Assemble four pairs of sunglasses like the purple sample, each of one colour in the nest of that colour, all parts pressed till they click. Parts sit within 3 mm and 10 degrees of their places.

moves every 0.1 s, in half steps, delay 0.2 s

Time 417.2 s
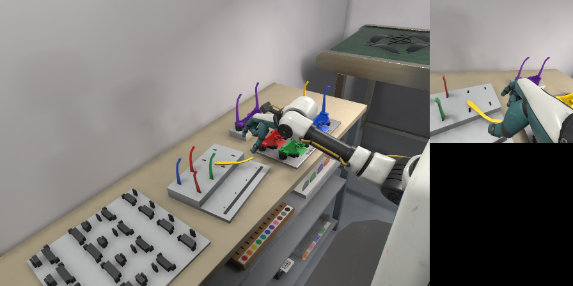C534 R520646461448585496475489596046t515505624i515587625m506544574r490540566l479539560e602626378

R495496492476524505500t500511500i500488500
R498496492476524505500t500508500i500488500
R498496492476524505500t500508500i500495500
R497496493476524505500t500502500i500495500
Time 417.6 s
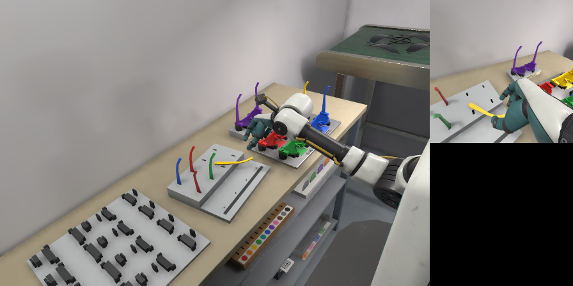C534 R519645460443582491494506600022t515521624i515573625m506544574r490540566l479539560e598627378

R497496493475524506500t500503500
R496496491475524506500t500501500
R496496491476524505500t500506499i500494498m500500498r500500499l500500498
R495494492476524505500t500501499i500497499m501500500r500501500l500499500
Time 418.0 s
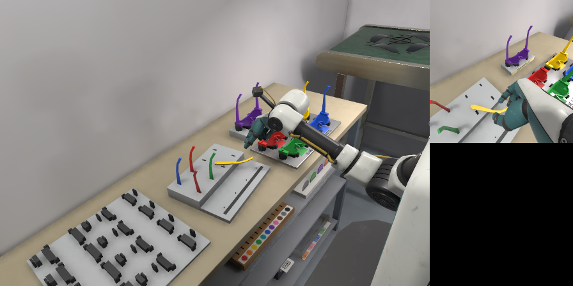C534 R519645459438577487511525596013t515526624i515565626m506544574r490540566l479539560e594627379

R498496492476524505500t500505499i500494499m500500499r500500499l500500499
R498496492476524505500t500501500i500501500m500500501r500500501l500500501
R496496491475524504500t500505499i500497499m500500498r500500498l500500499
R496496491474524505500t499498501i499504501m500500501r500500501l500500501
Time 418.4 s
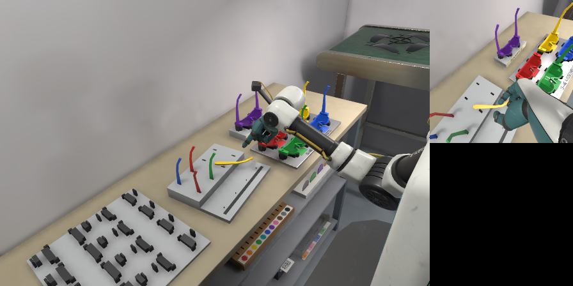C534 R518645457432572486527542586007t515530624i516561625m507543573r490540565l479539559e591626380

R496496491475524506500
R498496492476524505500t500497501
R496496491476524505500
R496494491476524505500i500501500
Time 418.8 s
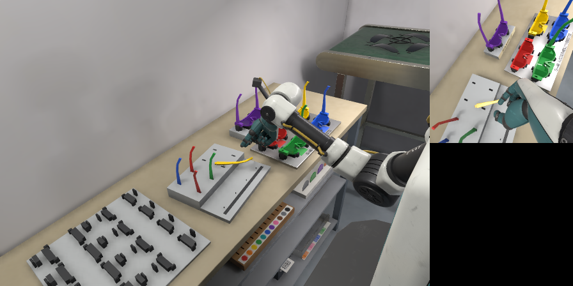C534 R517644456427566486539559571007t515531624i515562625m507544574r490540566l479539560e588625382

R496496491476524505500
R496496491475524506500
R497496489475522506500
R499494490476524505500
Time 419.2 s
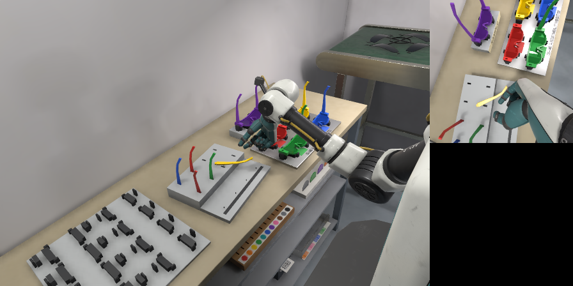C534 R516644454422561488549572550009t515530624i515563625m506544574r490540566l479539560e586624384

R498496492476524505500
R496496491476524505500
R496498491475524506500
R497508489478522506500
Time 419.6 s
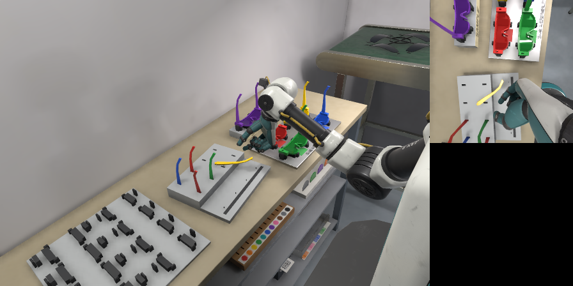C534 R515644453418556492552581527009t515530624i515563625m506544574r490540566l479539560e585622386

R498520492481518505500
R499532495489512503500
R500536496
R500538496500500500500
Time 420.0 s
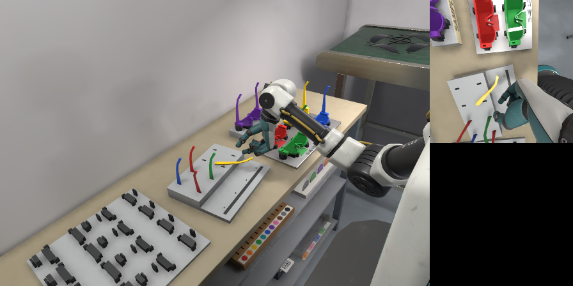C534 R514646452414552497551586504009t515530624i515563625m506544574r490540566l479539560e586622386

R499534497
R499520497500500500500
hold
hold
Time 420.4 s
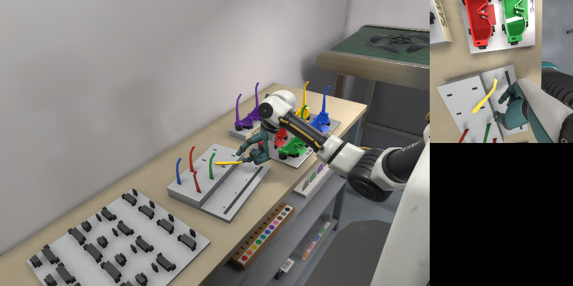C534 R514655452414551498551586502009t515530624i515563625m506544574r490540566l479539560e585623384

hold
hold
R499510497
R499524495
R499530495
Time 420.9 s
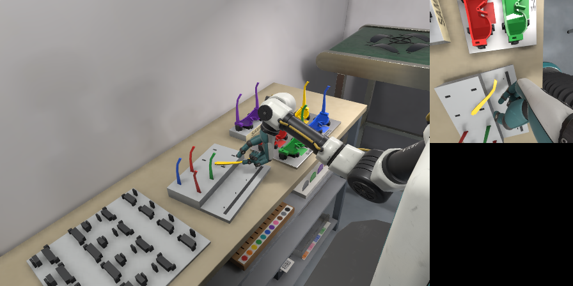C534 R514656452414551498551586502009t515530624i515563625m506544574r490540566l479539560e585624384

R499528497500502500500
R499526497
R499522502
R499512509
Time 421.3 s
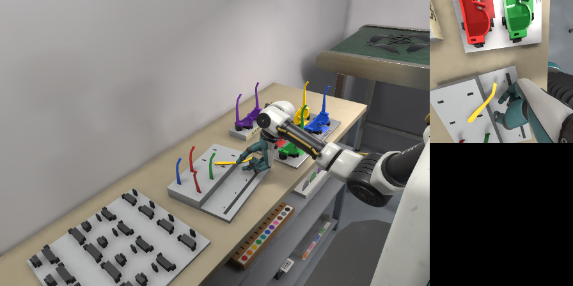C534 R514663451414551498551586501009t515530624i515563625m506544574r490540566l479539560e584625382

R498502515
R499496518
R501494517
R501494517
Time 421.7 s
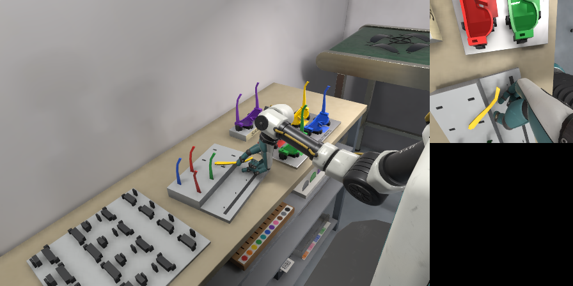C534 R514666454414551498551586501009t515530624i515563625m506544574r490540566l479539560e582624383

R500496516
R499496509
R499496502
hold
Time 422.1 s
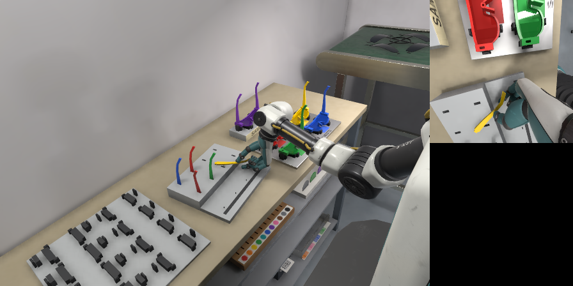C534 R514666458414551498551586501009t515530624i515563625m506544574r490540566l479539560e580622386

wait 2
Rt500505500i500495500
hold
Ri501495500
Rt500504500i501495500
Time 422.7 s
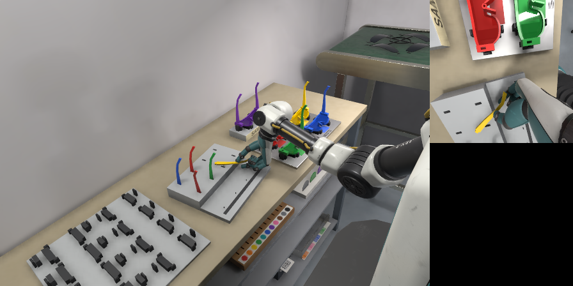C534 R514666459414551498551586501006t515532624i515561626m506544574r490540566l479539560e580621386

Rt500504500i501495500
Rt500499500i501495500
Rt500503499i500497499
Rt501509497i501494497m500500498r500500498l500500498
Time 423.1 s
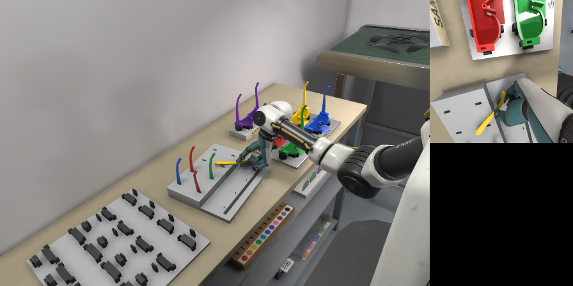C534 R514666459414551498551586501000t515535625i516556626m506544574r490540566l479539560e580621386

Rt501512496i501495497m500500497r500500497l501500497
Ri501495498m500500497
Rt500510497m500500497r500500497l501501497
Rt500508498m500500497r500500497
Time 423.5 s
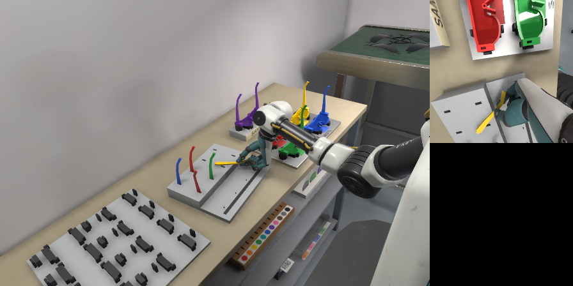C534 R513666458414551498551586501000t516536624i517553624m506544572r490540564l479539558e580621386

R502494497m500500497l500500498
R501488498m500500497r500500497l500500498
R501484498i500497499m500500497l500500498
R499480497t501505499i500499500m500500497r500501498l500501498
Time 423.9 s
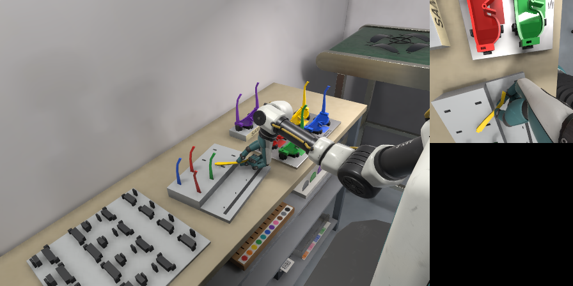C534 R514665458414551498551586501000t515536624i517553625m506544568r490540561l479540555e580621386

R499476497t501503499m500500499
R499472497r499501500l500500501
R499468497i500497499m500500502
R501466498
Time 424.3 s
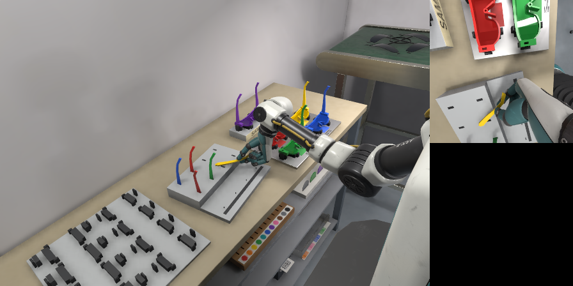C534 R514661459414551498551586501000t516538624i517554625m507544566r490541559l479541553e580621386

R501464498t500503499r500500501
R499466497
R499466497
R499466497
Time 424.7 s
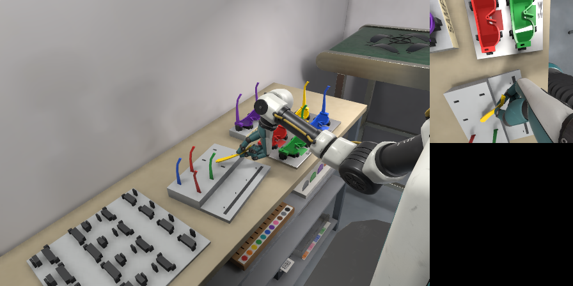C534 R514655459414551498551586501000t516538624i516554625m507544568r490541560l478540554e581620388

R499474497
R500486496
hold
R501496498
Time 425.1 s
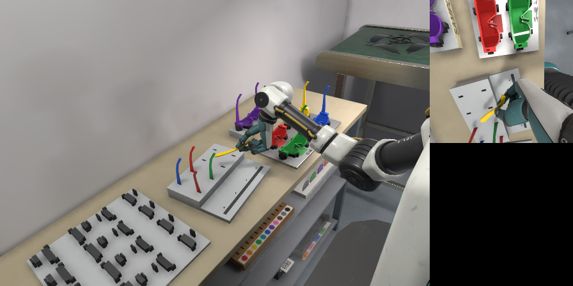C534 R514650458414551498551586501000t515538624i516554625m507544568r490541560l478540554e582619389

hold
hold
hold
R523484497499500486500
R546472497500500472500
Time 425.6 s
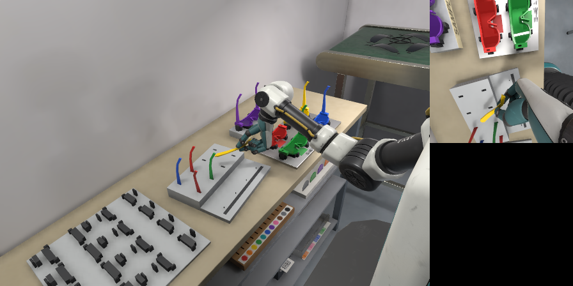C534 R514649459414551498551586501000t515538624i516554625m507544568r490541560l478540554e582619389

R554464499501500468500
R552462498502498469500
R534456497502486480500t501505499i501496499
R516454496502474497500t501506498i501495498m500500499r500501499l500500499
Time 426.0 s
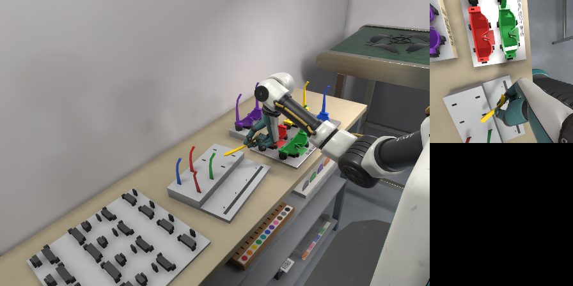C534 R522646459423564498564577501000t515538624i516554625m507544568r490541560l478540554e581617391

R506458494503460507500t501505499i501496499m500500498r500501498
R505468491503450511500t500503499i500498499m500500499r500501499
R505472491503446511500l501500500
R504474493503448511500m500500501r500500501l501500501
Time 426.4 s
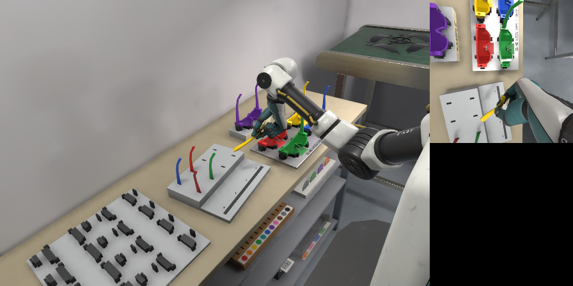C534 R527637458429569487567573515000t516538624i517553625m507544567r490542559l478540554e583614394

R501474494505448512500
R500476496505446515500
R504478498505448515500
R504482498507448516500
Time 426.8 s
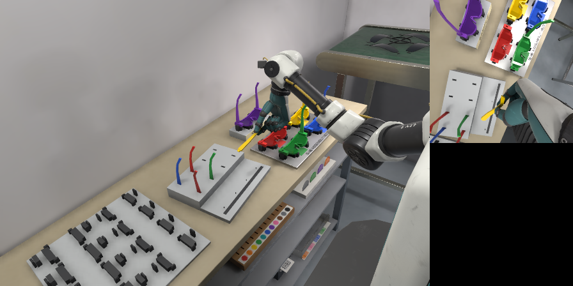C534 R528632456434563460549577541000t515538624i516554625m507544567r490542560l479540554e586610398

R504484500510448515500
R503488502510450515500
R504488505510450518500
R504492505509450520500
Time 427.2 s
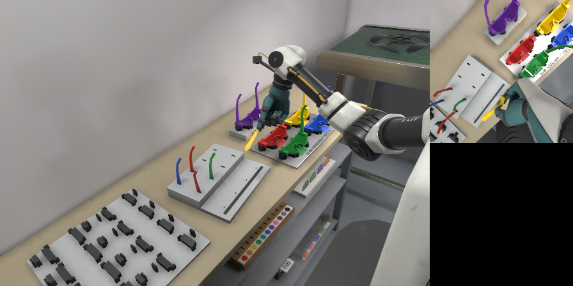C534 R529629455447559439520578559000t515538624i516554625m507544567r490542560l479540554e587606401

R506494506511450521500
R505496508514450520500
R508496507516452521500
R509494505515452523500t501505499i501496499
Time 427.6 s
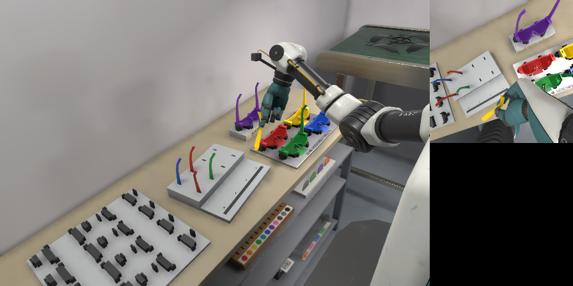C534 R531628457465558426485574565000t515538624i516554625m507544567r490542560l479540554e584602404

R511494504516454524500i501495499m500500499r500500499l500500499
R511494504518454525500t501506498i501494498m500500498r500500498l500501498
R512494503519456523500t501507498i501493498m500500497
R512494503521456524500r500501498l500501498
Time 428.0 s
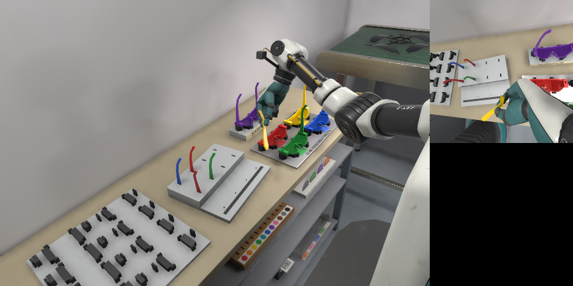C534 R533628459482562423450562561000t515538624i517554625m507544567r490542560l479540554e582597406

R513494501520456526500t501508498m500501498r500501498
R517494499520456528500t501507498i501494498
R518494497523458528500t501508497
R520494493523458528500
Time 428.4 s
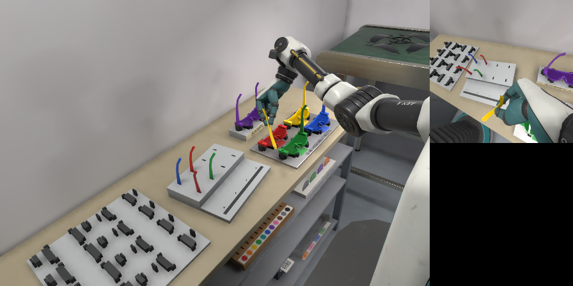C534 R536628461495570429422542547000t515538624i517553625m507544564r490543557l478541552e582594408

R521492489523460528500t501506498i501495498
R523494485525462529500t501503499i500497499m500500501r500500501
R525494482527462530500m500499502r500499502l501499502
R526494480526462531500t501504499m500499503
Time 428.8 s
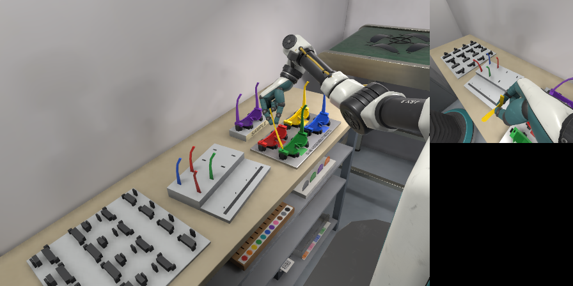C534 R540627461500581441404517524000t516539624i517553625m507545563r490543556l478541551e587594409

R526494476527464532500i501495498
R527496474527466532500t501506498
R529496471528468531500t501507498i501494498m500500499l500501499
R529494471528468531500t501508497i501494498m500501498r500501499
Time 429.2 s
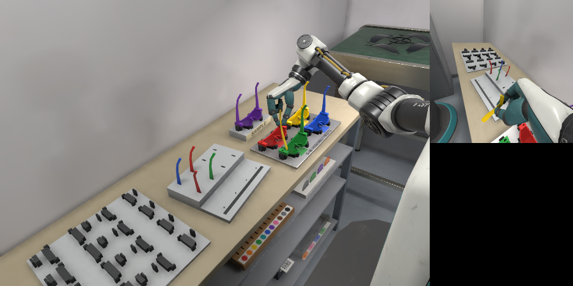C534 R546627458494591459400492497000t516538624i516553625m507544566r490542558l479540553e599596407

R528494472527468532500m500500497r500501498
R523496477523472528500i501493498m500501498l500500499
R516498484513484517500t501507498m500500498
Rt501506499i501494498
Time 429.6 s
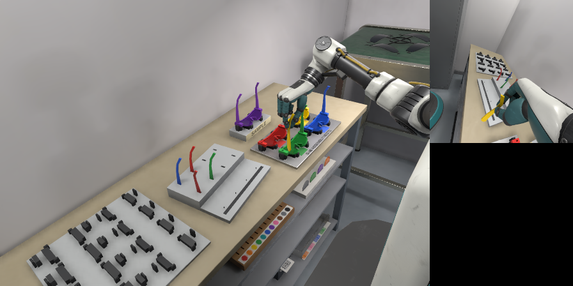C534 R551627453480595476409473469000t516539624i517553625m507545565r490542558l478541552e615594404

Rt500503500i500497499m500500501
R497496498500500500500m500499503r500499502l501500502
Rm500499504l501499502
Rt501504498r500499503 B500498501
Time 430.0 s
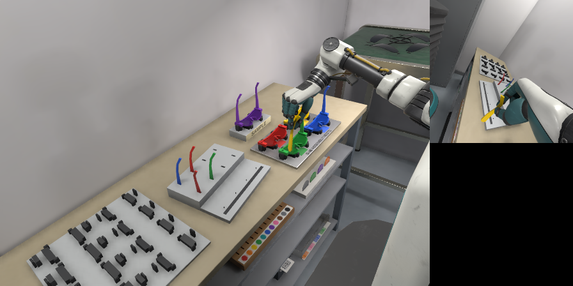C534 R553627451475595480414468461000t516538624i517553625m507545563r490543557l478541552e620592403

B499494503
B499489505
B499484507
B498479510
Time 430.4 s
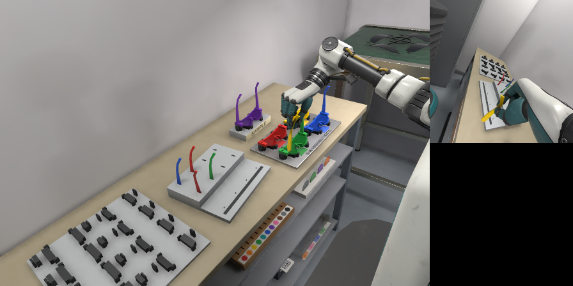C534 R553627452475595480414469460000t516538624i516554625m507544567r490541560l479540554e620593404

B497475512
Rm500500501l500500501 B497472513
R500496496 B497469515
B497465517
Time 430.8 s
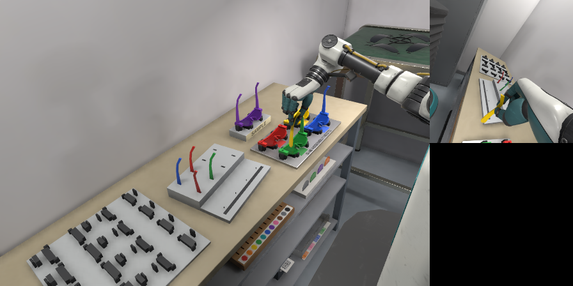C534 R555627458475595479415468458000t516538624i516554625m507544567r490541560l479540554e623593411

B497462518
B497460519
B496457520
B496456521
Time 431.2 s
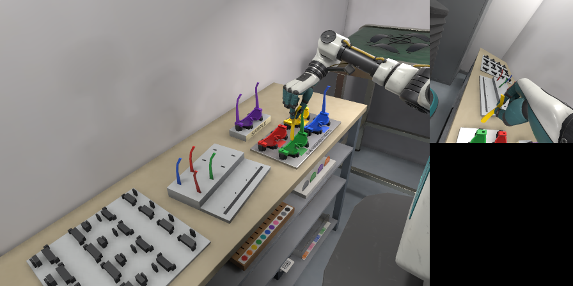C534 R558627468476595478417469454000t516538624i516554625m507544568r490541560l479540554e629592425

B496455521
B496455521
B496454522
B496454522
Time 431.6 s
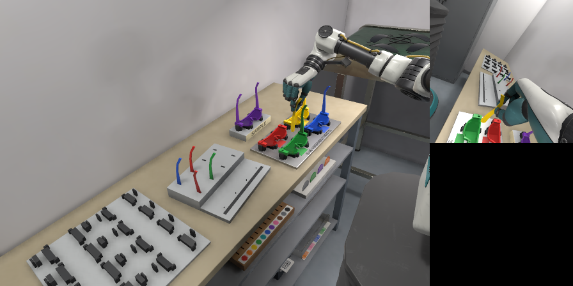C534 R561627481478595477420468449000t516538624i516554625m507544568r490541560l479540554e634592442

B496455521
B496456520
B496458520
B497460519
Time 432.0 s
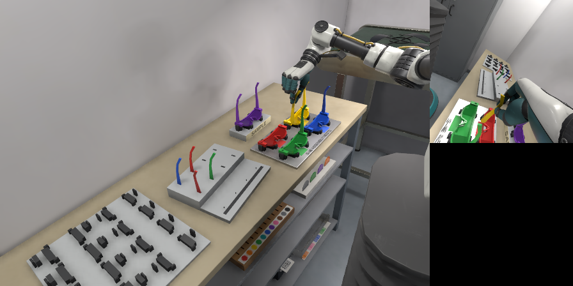C534 R564627495479595475424468443000t516538624i516554625m507544568r490541560l479540554e639592461

B497463518
B497466516
B497470514
B497472513
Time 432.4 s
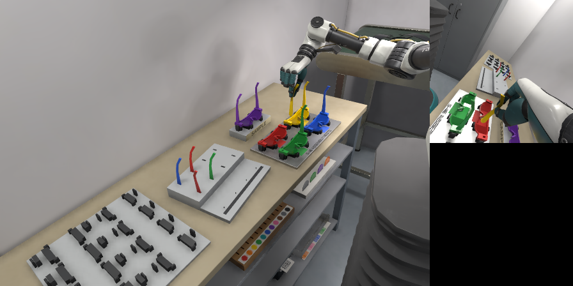C534 R565627507481595474427468439000t516538624i516554625m507544568r490541560l479540554e642592478

B498476511
B499481509
Rt500503500 B499485507
B499490505
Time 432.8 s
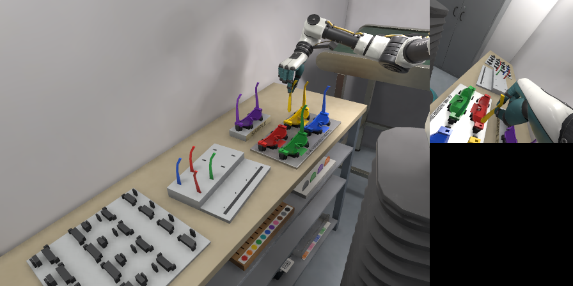C534 R565627516482595473430468436000t516538624i516554625m507544568r490541560l479540554e644592490

B499495503
Rt500505499i501496499
hold
hold
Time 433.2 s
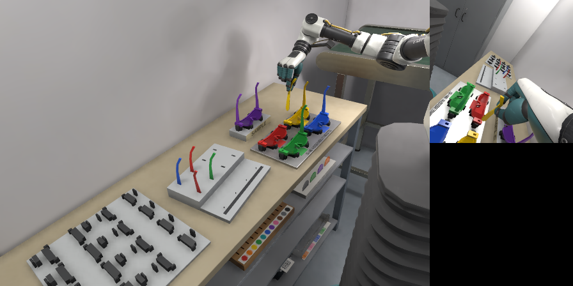C534 R565627519482595473431468435000t515538625i516554625m507544568r490541560l479540554e644592494

hold
hold
hold
hold
